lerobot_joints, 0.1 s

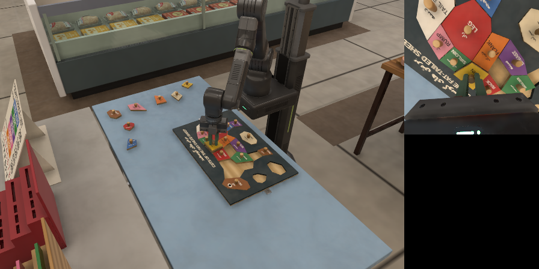R joints -40 45 88 0 48 -12, 484 273 45, -1 0 -100, -79 61 0, 13. Torso joints 430. Base. Camera 1014 1163 945, -36 -68 -64, -88 48 -1
{"j1.pos": -40.1, "j2.pos": 45.0, "j3.pos": 87.6, "j4.pos": 0.1, "j5.pos": 47.6, "j6.pos": -12.1, "grip.pos": 12, "t1.pos": 430.0, "forward.pos": 0.0, "left.pos": 0.0, "turn_left.pos": 0.0}

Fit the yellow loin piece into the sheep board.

{"j1.pos": -40.2, "j2.pos": 45.1, "j3.pos": 87.7, "j4.pos": 0.1, "j5.pos": 47.5, "j6.pos": -12.3, "grip.pos": 0, "t1.pos": 430.0, "forward.pos": 0.1, "left.pos": -0.2, "turn_left.pos": 0.0}
